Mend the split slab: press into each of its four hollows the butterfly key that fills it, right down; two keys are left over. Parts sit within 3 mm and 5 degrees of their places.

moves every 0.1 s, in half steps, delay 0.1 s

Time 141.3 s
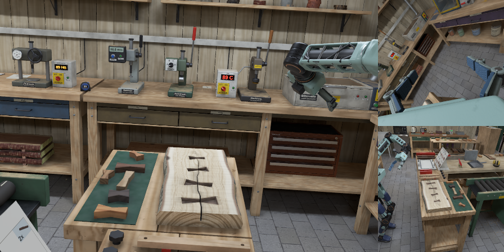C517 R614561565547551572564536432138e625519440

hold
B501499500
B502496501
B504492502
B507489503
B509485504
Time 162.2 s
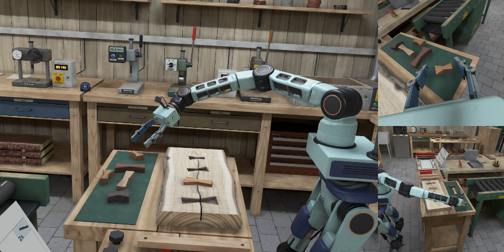C517 R461631620440557444432500573078e586563649

R490530492500500500500
R492526493
R493518496
R497510497500500500472
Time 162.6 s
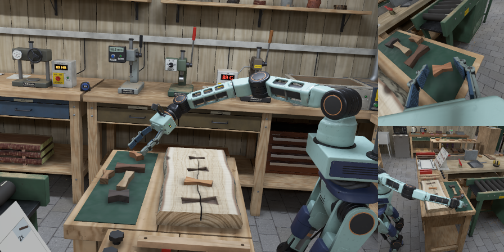C517 R458638619440557444432500573078e582569646

hold
hold
hold
hold
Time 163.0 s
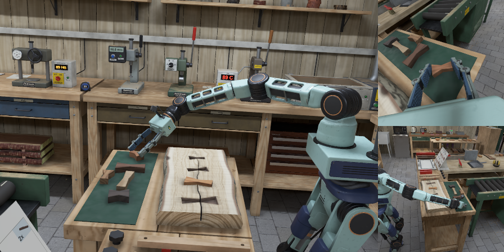C517 R458639618440557444432500573061e582570646

hold
R500496500500500500490
R500472500
R500442500500502500500
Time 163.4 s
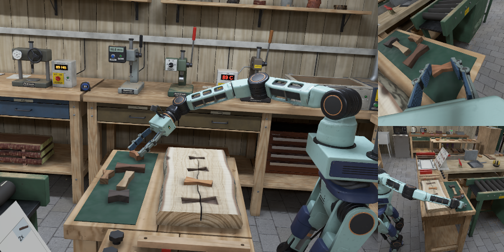C517 R457637618440557444432500573061e582568646

R502414501500508500500
R504402499500518500500
R515416493500528500500
R525438488500536500500
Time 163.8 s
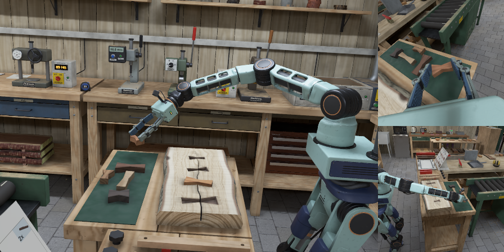C517 R458620618435557451440500580061e586555648

R532464488500540500500
R532482488498540499500
R534494486498540499500
R537498483499542497500
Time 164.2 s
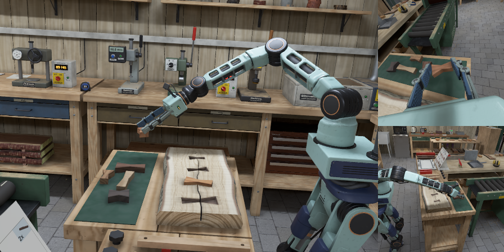C517 R465613616422557473467500594061e596533647

R542500483501542498500
R542500483501542498500e485420421
R541502485501542498500e479428413
R541502486501542498500
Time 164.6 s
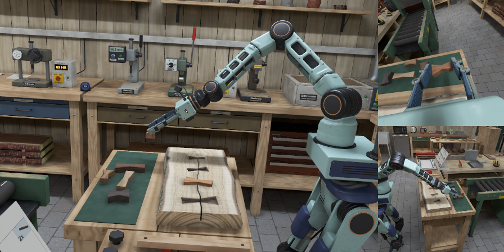C517 R475613613418557498498501600061e596516635

R543502485501542498500
R542500483501542498500
R542500483501542498500
R542502483501542498500
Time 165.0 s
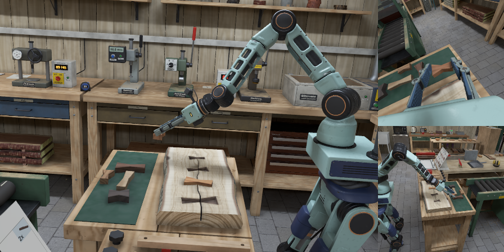C517 R484612610422557524530500595061e591506618

R542504483501542498500
R542502483498542499500
R543502481498544499500
R543502479501542498500
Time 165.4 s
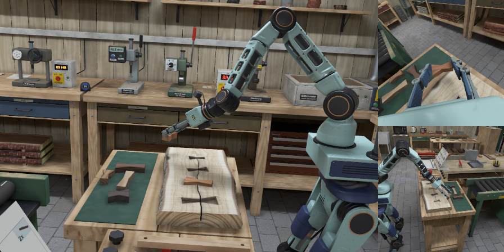C517 R494612607433557548559501581061e587504606

R541504478501542498500
R541502480499542497500
R543504481498542499500
R543504481500542500500
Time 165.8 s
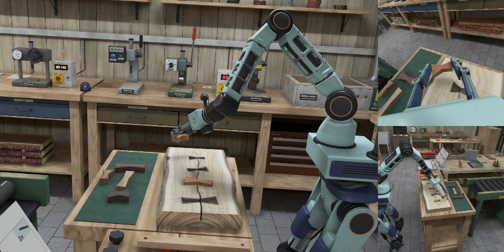C517 R504612604452557567581500558061e581506597

R543502479501544498500
R543502481499544497500e469530479
R542506483498542499500e470532483
R536510487500540500500
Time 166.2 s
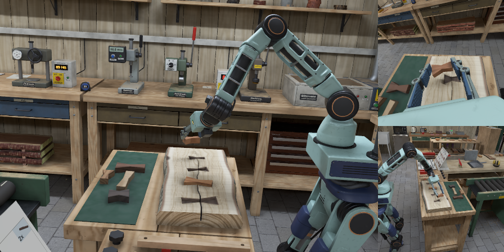C517 R514613600477558578596500529061e575511591

R529518491500530500500
R520528492500516500500
R510534495500506500500
R505534498
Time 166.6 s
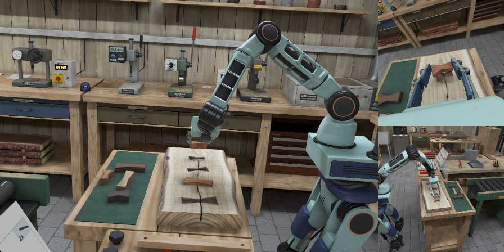C517 R519617598492557581599500510061e569517588

R502522501
R500508500
hold
hold
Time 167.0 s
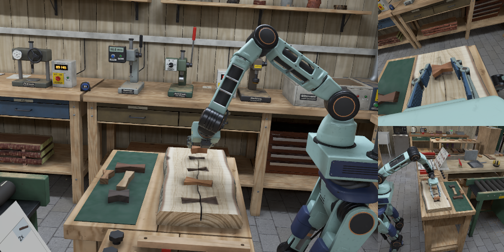C517 R520621597492557581600500510061e567520588

R494506504488500492500
R489512509480498485500
R491514508483500488500
R496514501
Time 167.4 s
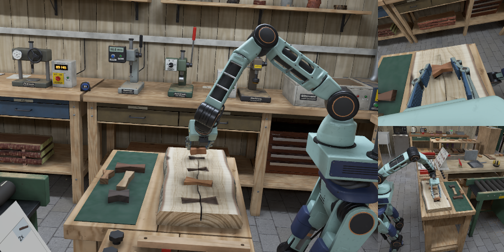C517 R518623599496565576599494510061e568520591

R498514499497498497500
R499514502497498497500
R499512504496500499500
R499508502
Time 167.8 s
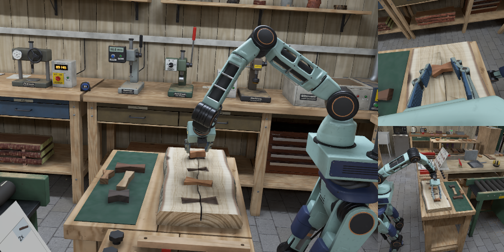C517 R518626599497568574599492511061e567521593

R497504503
R496502505
R496502505
R495502502502500501500
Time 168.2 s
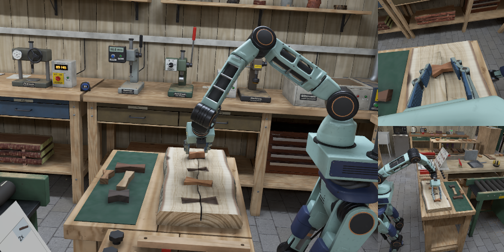C517 R517627599498568573599492511061e567522594

R498504499511500504500
R499508496519500506500e481524475
R502514494518500510500
R503516497513500513500
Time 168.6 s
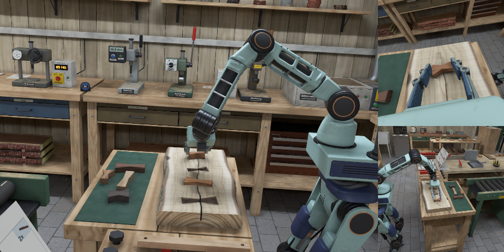C517 R518628599496561579599494510061e565524590

R503514499507500511500
R502516501502500507500
hold
hold
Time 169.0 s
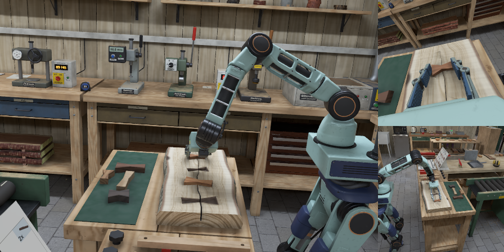C517 R518630598491557582599501510061e563527587

R499506502498500499516
hold
hold
hold
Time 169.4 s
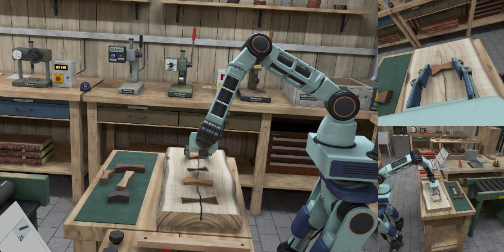C517 R518631598491557582599500510072e563527587

R501496498
R499474497500496500500
R494452498500488500500
R487450494500478500500
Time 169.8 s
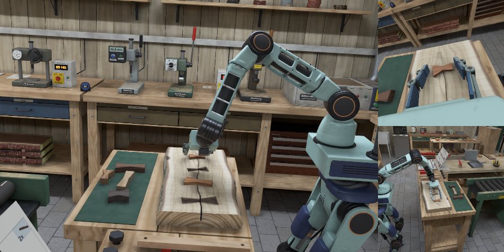C517 R518627598489557581599500513077e564525587

R473462486500468500500
R451478477500464500500
R433490468500462500504
R424496463500462500500e498504499
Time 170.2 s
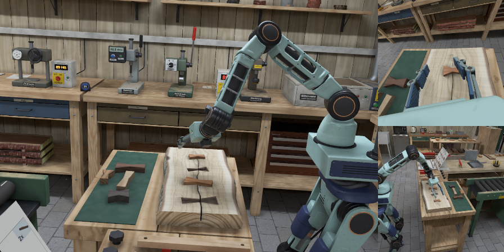C517 R510620594470557576593500536077e569517588

R421498460500462500506e495508502
R422500463500462500500e495508502
R422500463499462502503
R422500463499462502500
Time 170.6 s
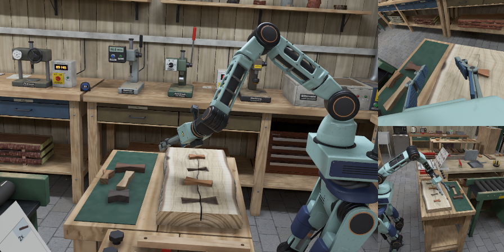C517 R491620585448557563577500564087e568518588

R422500463499462502503
R423502461499462502500
R423500461500460500500
R422500463500460500500
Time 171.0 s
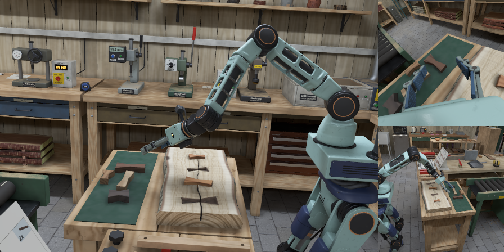C517 R476620577434557549559500581090e568520588

R423500465497462501500
R422500463497462501500
R420502462499462502500
R423510465499462502500
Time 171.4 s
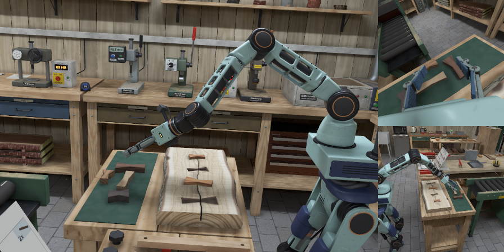C517 R459620569423558528534500594090e566523591

R428518469499462502500
R444530479499464502500
R462536489497470501500
R480526497498482499500
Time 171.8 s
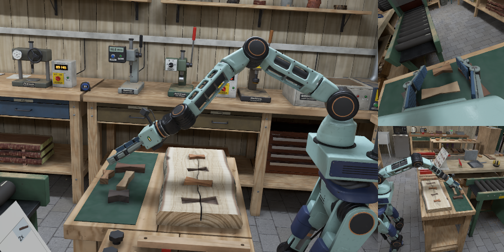C517 R445625563418557507508499600090e562531594

R493510502
hold
hold
hold
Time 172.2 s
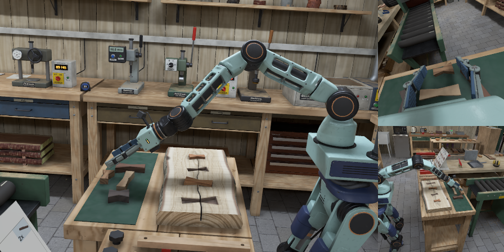C517 R443627563418558502503500600090e561534596

hold
R501502498
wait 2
R502500501
hold
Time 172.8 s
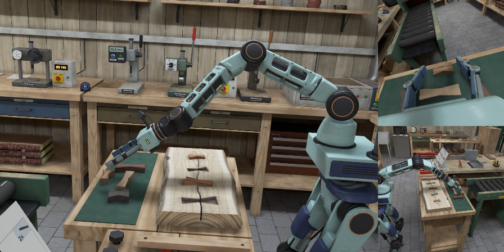C517 R443627563418558502503500600090e561534596

hold
R490518499
R482536496500498500500
R482542496
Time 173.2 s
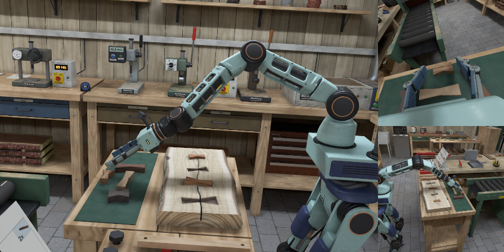C517 R443628563418558502503500600090e561535596

R485534499
R489528501499498502500
R491526501
R493518502500500500500
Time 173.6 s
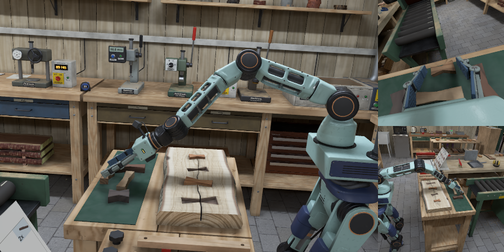C517 R439637562418557501501500600090e558543596

R496510501
hold
hold
hold
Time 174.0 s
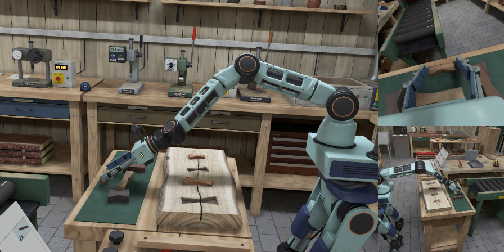C517 R438639562418557501501500600090e557546596

R500500500500500500474
hold
R500500500
hold
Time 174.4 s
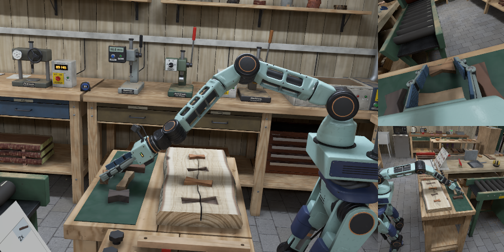C517 R438639562418557501501500600075e557546596

hold
hold
R500484500500500500490
R500456500
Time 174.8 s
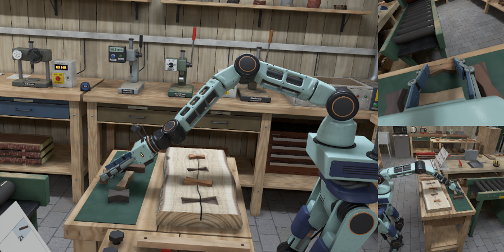C517 R439639562418557501501500600075e557546596

R502428501500506500500
R504410499500514500500
R513410498501524498500
R531426502501532498500
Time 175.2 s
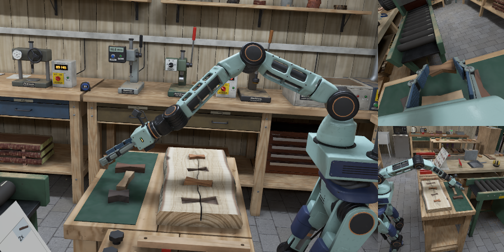C517 R440620562419557509511500599075e561532591

R551452505500536500500
R568476506500536500500
R576492507501536498500
R580498506501538498500
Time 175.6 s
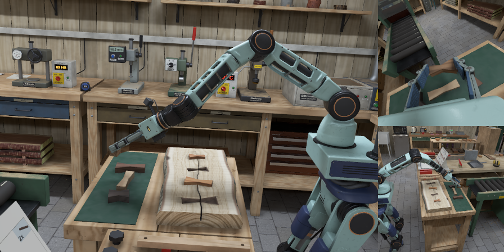C517 R451613564423557527534501594075e565524586

R584502508501540498500e507488473
R586502508503538499500e504492476
R585502510501538498500e505492474
R584502508500538500500
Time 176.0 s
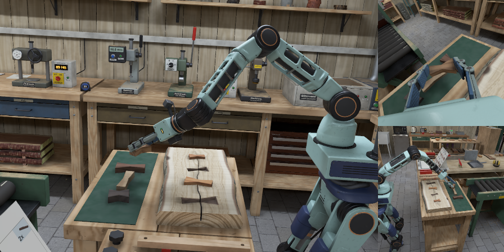C517 R469613565433557548558500581075e567520580

R587502506501538498500
R587504506501538498500
R586502508501538498500
R586502508501538498500
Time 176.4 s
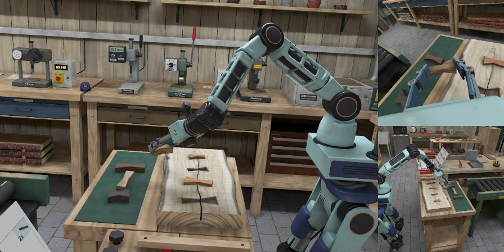C517 R488613567449558564578500562075e568518575

R586502508500538500500
R587502506500538500500
R585502506501540498500e495508490
R576506505501538498500e492514493
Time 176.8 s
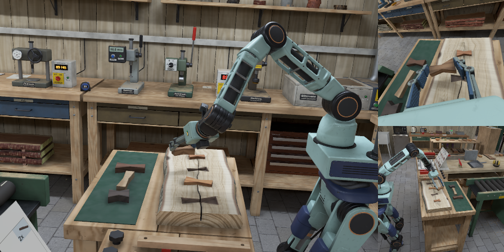C517 R507613569468558575592501538075e569517571

R561516506503530499500
R541524504500518500500
R523534501500510500500
R508538501
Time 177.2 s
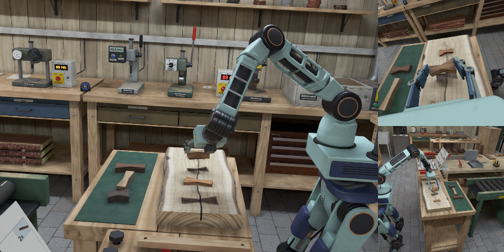C517 R518617570483557580598500521075e568519569

R502530501
R500514500
hold
hold
